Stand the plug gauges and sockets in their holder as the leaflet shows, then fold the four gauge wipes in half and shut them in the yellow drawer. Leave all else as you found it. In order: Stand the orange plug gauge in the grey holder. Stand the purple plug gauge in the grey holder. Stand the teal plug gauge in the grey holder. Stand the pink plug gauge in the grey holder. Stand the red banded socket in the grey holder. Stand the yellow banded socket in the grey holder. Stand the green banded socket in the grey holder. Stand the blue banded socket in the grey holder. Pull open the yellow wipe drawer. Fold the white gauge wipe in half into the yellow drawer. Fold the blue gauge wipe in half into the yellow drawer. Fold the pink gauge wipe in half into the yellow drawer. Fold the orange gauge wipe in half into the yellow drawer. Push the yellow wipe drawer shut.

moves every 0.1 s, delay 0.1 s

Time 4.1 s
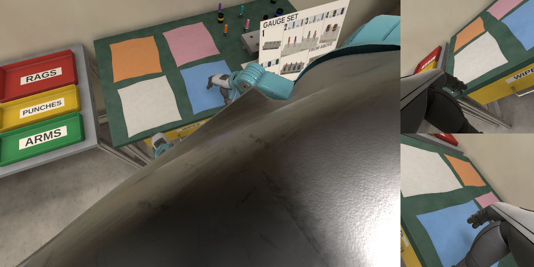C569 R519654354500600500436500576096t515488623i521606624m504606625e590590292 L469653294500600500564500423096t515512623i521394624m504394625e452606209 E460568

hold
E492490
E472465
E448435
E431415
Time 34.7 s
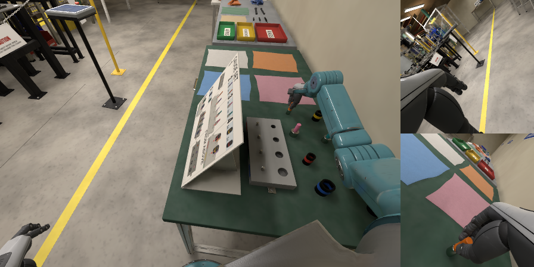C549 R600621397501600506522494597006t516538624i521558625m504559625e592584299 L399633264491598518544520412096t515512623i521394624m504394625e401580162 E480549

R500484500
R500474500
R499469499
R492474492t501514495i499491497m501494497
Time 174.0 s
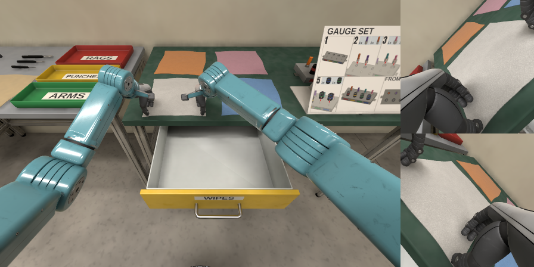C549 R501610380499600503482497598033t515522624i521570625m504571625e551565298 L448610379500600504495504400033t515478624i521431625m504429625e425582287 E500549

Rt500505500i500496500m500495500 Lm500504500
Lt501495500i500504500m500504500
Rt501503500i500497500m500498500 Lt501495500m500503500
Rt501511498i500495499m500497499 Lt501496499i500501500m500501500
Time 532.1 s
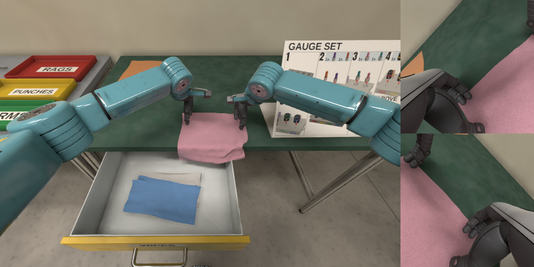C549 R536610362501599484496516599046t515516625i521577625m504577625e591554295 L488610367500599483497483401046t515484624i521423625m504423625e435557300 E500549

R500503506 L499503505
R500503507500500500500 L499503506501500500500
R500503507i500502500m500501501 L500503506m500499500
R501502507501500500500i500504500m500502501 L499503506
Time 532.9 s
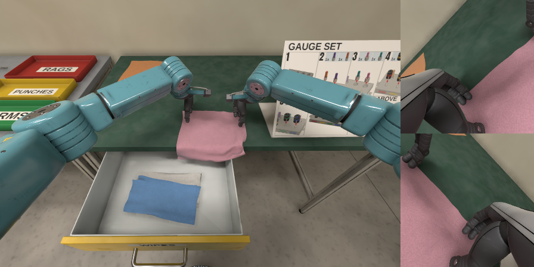C549 R536610366501599486496514599044t515516625i521576625m504575625e588554297 L488610371500599486497486401046t515484624i521423625m504423625e437557300 E500549

R500503508 L499503506501500501500
R500503507501500500500i500504501m500505501 L499503505m500499501
R500503507m500506501 L499503505
R500503508i501505501m500506501 L499503506500500500500
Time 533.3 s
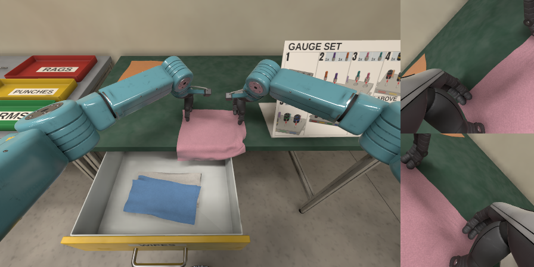C549 R536610369501599488496512599045t515516625i521576625m504576625e587554297 L488610372499599487497487401046t515484624i521423625m504423625e438557301 E500549

R501503508500500500500m500506501 L500503507501500500500m500499500
R501503507i501505500 L499503506
R500503505i500506500 L499503504
R500503504500500500500
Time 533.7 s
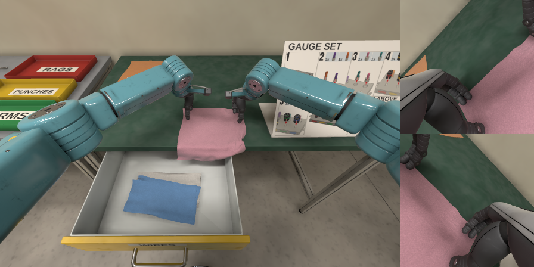C549 R536610371501599488496512599046t515516625i521577625m504578625e585554298 L488610374500599488497488401046t515484624i521423625m504423625e439557301 E500549

Lm500498500
hold
hold
hold
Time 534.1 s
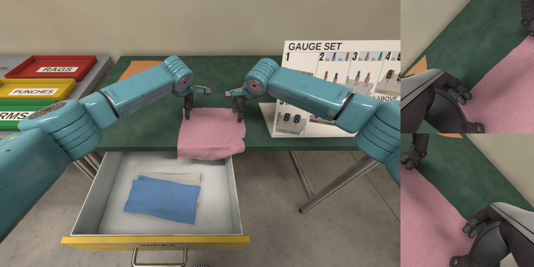C549 R536610371501599488496512599047t515516624i521578625m504578625e585554298 L488610374500599488497488401047t515484624i521423625m504422625e439557301 E500549

hold
Rm500504501
Ri500503500
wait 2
R501503503500500500500t500499500i500504500m500505501 L499503503t500501500i500492501m500498501
R501503505t500497500i500506500m500507501 L499503505500500500500t500503500i500490500m500496501
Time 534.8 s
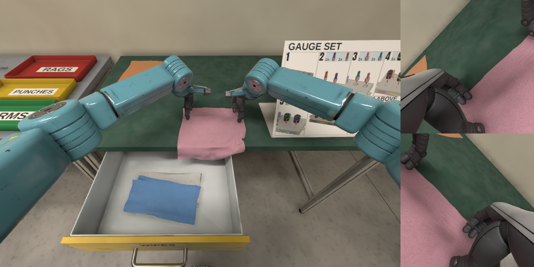C549 R536610371501599489496511599047t515516624i521579625m504578625e585554298 L488610374500599488497488401047t515484624i521423625m504422625e440557301 E500549

R501503506501500500500m500508501 L499503506501500500500
R501503507i500506500m500508501 L499503507i500490500m500496500
R501503507t500497500i500505500m500509501 L499503507t500502500i501491500m499494500
R501503507501500500500i500506500m500509501 L499503506t500503500m499494500
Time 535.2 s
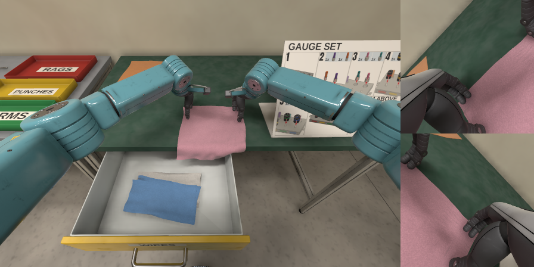C549 R536610373501599490496510599054t515513625i521583625m504581625e584554298 L488610376500599489497490401054t515487624i521417626m504419625e441556301 E500549

R500503507t500497500i500506500m500510501 L499503506501499500500t500503500i501491499m500494500
R500503506t500497500i500503500m500510501 L499503506t500503500i500490499m500494500
R501503506500500500500i500502500m500511501 L499503506501500501500t500503500m500494500
R501503506501500500500t501497500i500502500m500512500 L499503506t500503500i500493499m500493500
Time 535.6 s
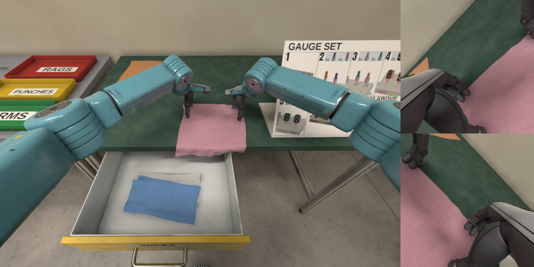C549 R536610375501600491495509600061t515510625i521587625m504584625e583555298 L488610378500600491497491400063t515490624i521411625m504414625e442556301 E500549

R501504507 L500503506501500500500t500503500i500494500
R501503507t500497500m499512500 L499503506t500503500i500494500m500493501
R500503506500500500500t500497500m499510500 L499503506i500496500
R501503506501500500500t500496500i500503500m499510500 L499503507500500500500t500503500i500496500m500493501
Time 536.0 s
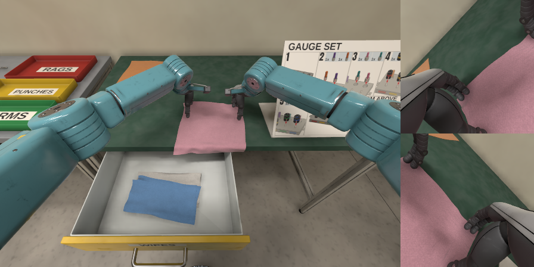C549 R536610377501600493496507600068t515507625i521588625m504591625e581555299 L488610380500600492497492400070t515494624i521407625m504411625e444556301 E500549

R501504506m500508500 L499503506501500500500
R501503507t500497500i500503500m500507500 L499503506t500503500i500498500m500491500
R500503506500500500500 L499503506i500502500
R500503506t500497500i500504500m500507501 L499503506500500500500t500503500m500490500
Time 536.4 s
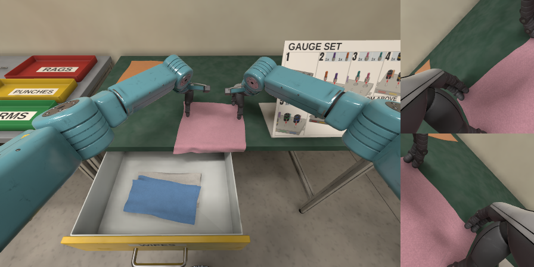C549 R536610379501600494496506600075t515503625i521590625m504595625e580555299 L488610382500600494497494400075t515496624i521405625m504410625e447555301 E500549

R501503506501500500500 L499503506501500500500i500503500m500490500
R501503507t500497500i500504500m500508500 L499503506t500503500i500501500m500489500
R500503506i500502500m500502500 L499503506t500503500i500499500m500489500
R500503506t500497500i500502500m500503500 L499502505
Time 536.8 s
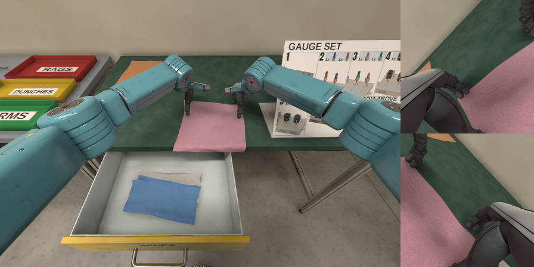C549 R536610382501600496496504600081t515500625i521595626m504598625e578555299 L488610384500600495497495400080t515500624i521407625m504404625e449555301 E500549

R500502506m500502500 L499502505t500503500i500498500m500491500
R500502506t500497500i500502500m500505500 L499502506t500503500i500497500
R501502506 L499502506m499492500
R500502506 L500503506
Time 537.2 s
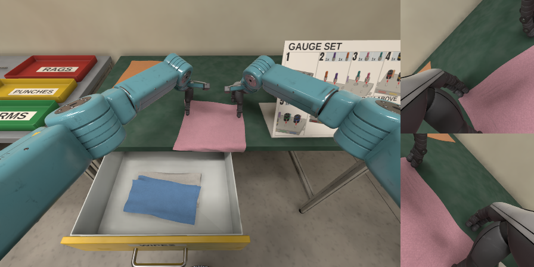C549 R536610384501600496496504600086t515497625i521597626m504598625e576555300 L488610386500600495497495400088t515503624i521403625m504398625e454553300 E500549

R500502504 Lm499499500
Lm500501500
L499502500m501502500
Lm501502500
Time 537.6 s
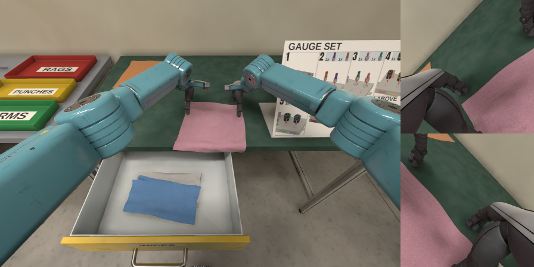C549 R536610384501600496496504600086t515496625i521597626m504598625e575554300 L488610387500600495497495400088t515504624i521403625m504398625e457552300 E500549

Lm501503501
Lm500504501
R500499499500500500500t500504500i500495500m500496500 L500498499500500500500t501495500i500506500m500507500
R500492497501501500500 L500493496501501500500m500512500
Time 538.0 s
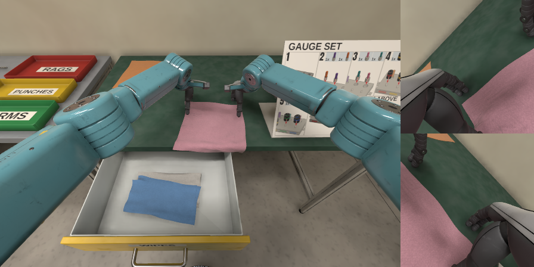C549 R536610384501600496496504600085t515497625i521596626m504598625e575554300 L488610387500600495497495400085t515502624i521404625m504401625e455552300 E500549

R500489491502502501500t500509500i500491500m500489500e516493498 L501490491502502500500t500490500i500510500m500512500e465502505
R499490483502503501500t500511500i500489500m500488500 L501492484502503500500t500488500i500513500m500512500
R499495478501503500500t500511500i500489500m500488500 L501495480501503500500t500488500i500513500m500512500
R499498477501502500500t500510500i500490500m500489500 L501497480501503500500t500490500i500506500m500506500
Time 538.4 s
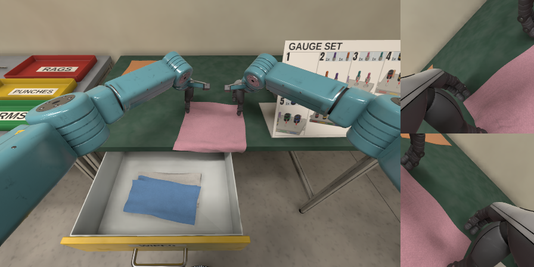C549 R536606378500600499499501600060t515509625i521583626m504584625e583553298 L488607381500600498494498400057t515489624i521419625m504417625e441554301 E500549

R499498477501502500500t500503500i500495500m500495500 L501497480501502500500t500497500i500503500m500505500
R499497476501502500500t500502500i500497500m500496500 L501497479501502499500t500497500m500504500
R499498477501502500500t500502500 L501498480501502499500t500499500i500503500m500501500
R499501479500502500500t500503500 L501501481500502500500t500492499i500507499m500503499
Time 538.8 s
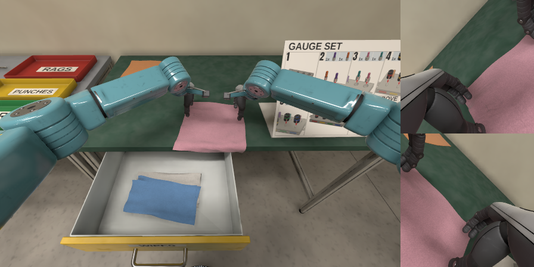C549 R535605368500600501502499600049t515514625i521578626m504578625e591554295 L489606373500600501491501400048t515485624i521422625m504422625e431556300 E500549

R499503481499502500500i500497500m500498500 L501503482499502500500t500499500i500501500m500501500
R500504482499502500500i500499500m500500499 L502504482499502500500i500498500
R499504482m500501500 L501503482500502500500
R499504481500501500500i500501500m500501500 L501503481
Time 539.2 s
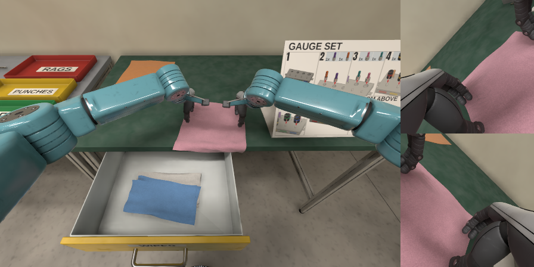C549 R535607361500600501505499600046t515516625i521576626m504577625e594555293 L490607365500600501488501401045t515483624i521423625m504423625e426558298 E500549

R499503485500501500500e506499497 L500503485499501500500
hold
hold
L500500500500500500500
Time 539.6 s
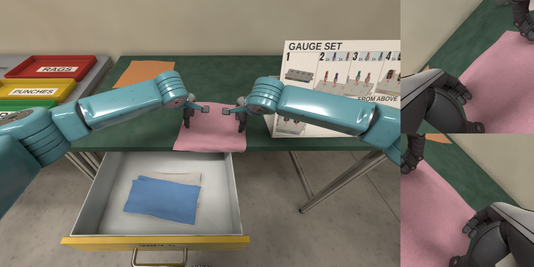C549 R535608357500600501506499600047t515516625i521577626m504577625e596555292 L490608361500600500487500401046t515483624i521423625m504423625e424559298 E500549

hold
L500500500
L500501500
R500504499500501500500 L500505500500499500500
R499508499500502500500 L499508500
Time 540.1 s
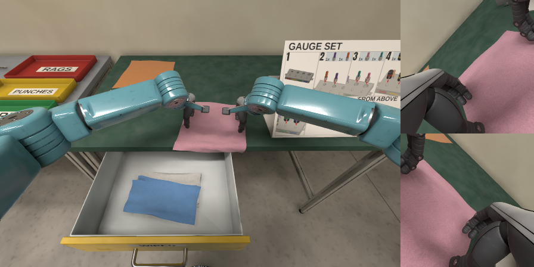C549 R535608357500600501506499600047t515516625i521577626m504577625e596555292 L490608361500600500487500401046t515483624i521423625m504423625e424559298 E500549

R499508499 L499508500500499500500
R500505500 L499506500
R500504500 L500504500e501498501
R500504500 L501504500
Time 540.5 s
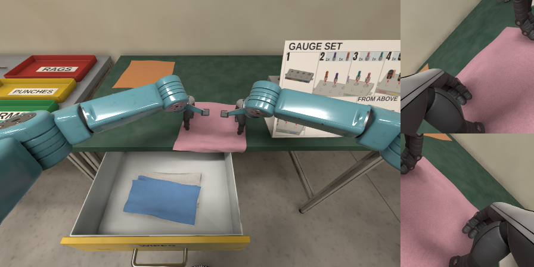C549 R535610356500600501508499600047t515516625i521577626m504577625e595556292 L489611361500600500489500401046t515483624i521423625m504423625e424560297 E500549

R500503500
hold
L500503500
Rt500501500
hold
Rt500503500i500498500 Lt501498500
R500502499t500507499i500495499m500498500 L500503499t501493499i500504500m500502500
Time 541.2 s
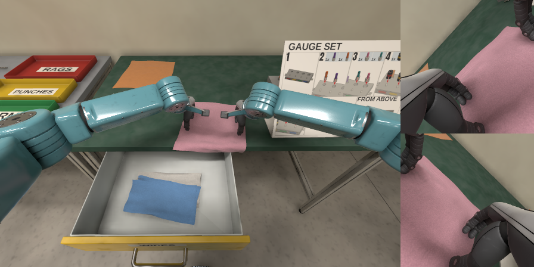C549 R535611357500600501508499600046t515516625i521577626m504578625e595557292 L489611362500600501489501401046t515484624i521423625m504423625e424560298 E500549

Rt501514497i500491498m500496499 L500503498t501485498i500508499m500504499
R500502499t502522495i500487497m500492498 L500503498t502477495i499514498m500508498
R500502498t502524494i499486497m500490498 L500503498t502474493i499516497m500511498
R500501497t501516496i499489498m500491499 L499502498t502481495m500509499
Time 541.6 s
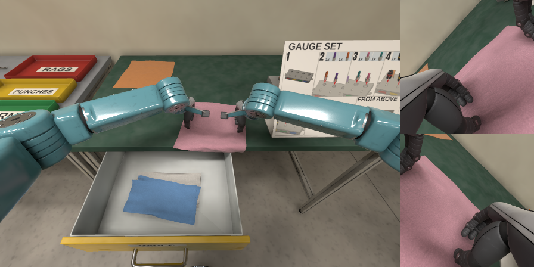C549 R535611356500600501507499600016t517536620i521563623m504571624e595557292 L489611361500600501488501401015t516463620i520436623m504429624e424560297 E500549

Ri500493499m500493499 Lt501492498m500508499
R500500498t498482505i501510503m500501502 L500501498t498519506i501490503m500499502
Lt498521506
Rm500504503 L500501499m500495503
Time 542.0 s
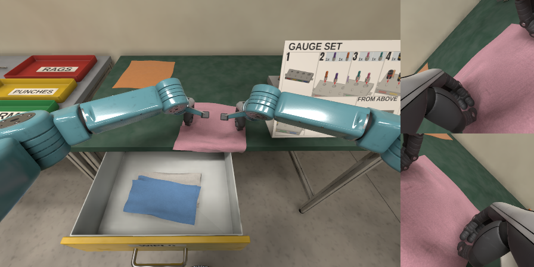C549 R535611355500600501507499600021t515531623i521566624m504567624e596557292 L489611360500600501488501401019t516468623i521436624m504433624e423560297 E500549

Rt500493502i500504501m500504502 Lt499509501i500494501
Rt500496501 Lt500507501i500495501m500496502
R500501501t500497501 L500501501t500508501m500495502
Rm500504501 Lt500506501i500496501
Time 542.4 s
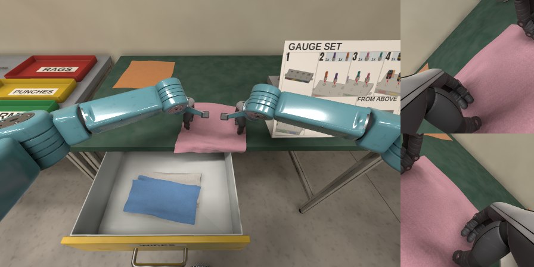C549 R535611355500600501508499600029t515525624i521569625m504568625e596557292 L489611360500600501488501401029t515475624i521431625m504432625e423560297 E500549

R500501500t500497501 L500501501t500505501m500495502
R500501500 Lm500495502
Rm500503501 Lm500494502
Lt500500501m500494501
Li501500500
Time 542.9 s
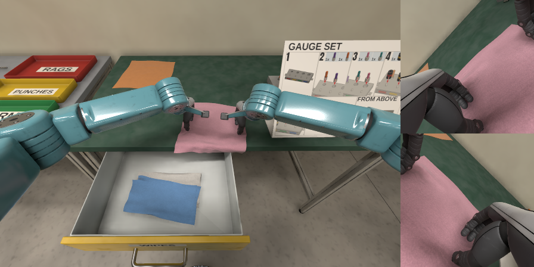C549 R535611355500600501508499600031t515524625i521569625m504570626e596557292 L489611360500600501488501401034t515479625i521428626m504431626e423560297 E500549

R500501500t500493500i500504500m500506500 L500501501t500504500i500497500m500490501
R500499499m500507500 L501499500501500500500i500498499m500491500
R500497499t500493499 L501498500
Rt500491499i500506500m500508500 L500497500t500506499i500495500m500491499
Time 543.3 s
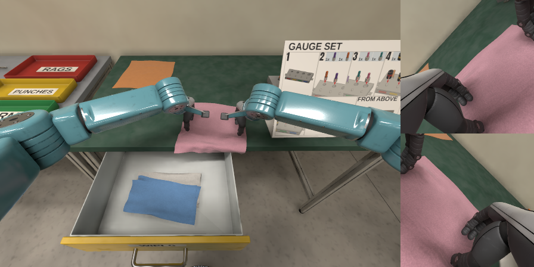C549 R535610355500600501507499600042t515518625i521573625m504576626e596557292 L489610360500600501489501401043t515482625i521427625m504421626e423560297 E500549

R500498500t500496500m500503500 Lt500503499m500498499
R500501500t500499500m500501499 L500500500m500502500
R500502500m500498499 L500503500m500504500
R500504500 L500504500
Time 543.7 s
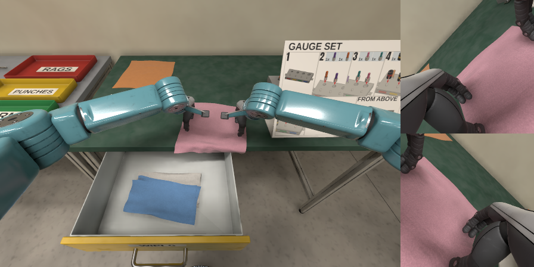C549 R535610355500600501507499600049t515515624i521578625m504579625e596557292 L489610360500600501489501401049t515485624i521422626m504421625e423560297 E500549

R500504500 L500503500
R500504500 L501503500
R500503500 L501504500
Lt501500501
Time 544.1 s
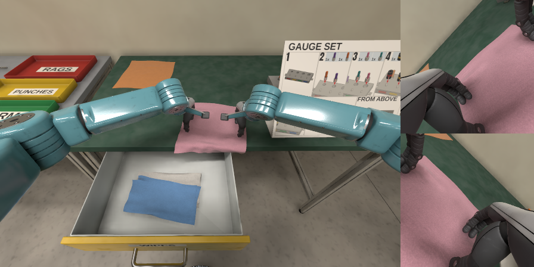C549 R535611355500600501508499600049t515515624i521578625m504579625e596557292 L489611360500600502489502401049t514485624i521422626m504421625e423560297 E500549

Rm500500501
hold
L500504500
Rt501502500i500498500m500498500 Lt501498500i500502500m500502500
R500503501500500500500t501505500i500497500 L500504501t501496500i500503500
Rt501511499i500493499m500496499 Lt501490499i500506499m500503499
R500503502t502519497i500489498m500494499 L500504502t502483497i500510498m500505499
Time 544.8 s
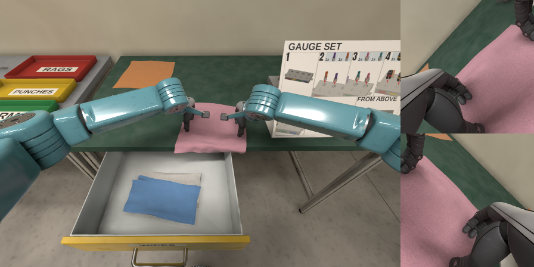C549 R535611355500600501508499600047t515515624i521576625m504578625e596557292 L489611360500600501488501401047t514485625i521424626m504423625e423560297 E500549

Rt502526494i499486497m500491498 Lt503476495i499513497m500507498
R500503503t502523494i499488497m500492498 L500504504t503475494i499512497m500508498
R500502502t501511498i500493499m500492499 Lt502482496i500509499m500507499
R500501501t498485505i501509503m500500502 L500501502t500494499i500504500m500505500
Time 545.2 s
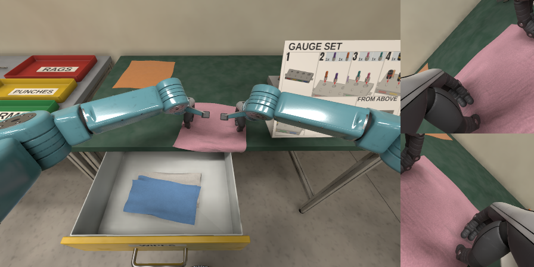C549 R535611356500600501508499600010t517540619i520561622m504570623e595557292 L489611361500600501488501401013t517462620i520439622m504430623e424560297 E500549

R500501501t498483505i501509503 L500501501t499501502i500501501m500504501
Rm500501502 Lt499505502i500499501
R501502502t500495501i500501501m500500501 L500502501t499505502i500498501m500503501
Rt500500501m500501501 L500502501t499505502i500498501
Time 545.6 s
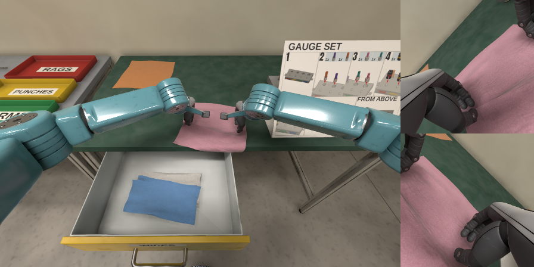C549 R535611356500600501508499600024t515529623i521568625m504568625e595557292 L490611362500600502488502401010t516462621i521440623m504433624e424560297 E500549

R500502502t500505500i500497500m500501500 L500502501
R500503502t501512497i500493498m500498499 L500502501t500503501
R501503502t502520494i499488496m500494498 L500502502t500501500m500502500
R501503503t502522493i499488496m500493498 Lt500496499i500503500m500503500
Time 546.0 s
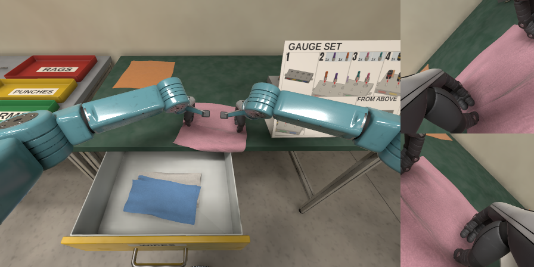C549 R535611357500600501507499600016t516534623i521562624m504567624e595557292 L490611362500600502488502401013t516465623i521439624m504435624e425560298 E500549

Rt502516494i499491497m500494498 L500502502t501491498i500506499m500504500
R500501501t501511496i500492498m500495499 Lt502484495i500510497m500506499
R500501502 Li500509497
Rt501509497i500493498m500496500 L500502501t500493498
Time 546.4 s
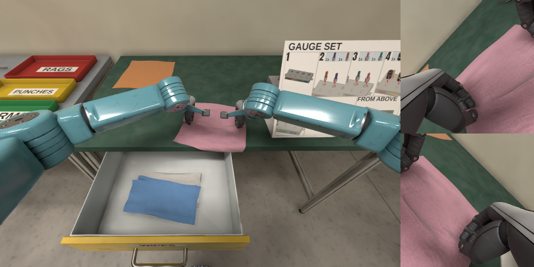C549 R535611357500600501507499600000t516545620i520557623m504561623e595557292 L490611363500600502488502401001t516458621i521444623m504440624e425560298 E500549

Rt501507498i500495499 Lt500497499i500503499
Rt500503499i500497499m500498500 Lt500499500i500502500
R501502501t500501500i500499500m500499500 Lt500501501i500500501m500501500
Rt500498501i500501501m500500501 Lt499503502i500499501m500500501
Rt499496502i500502501 Lt499504502i500498501
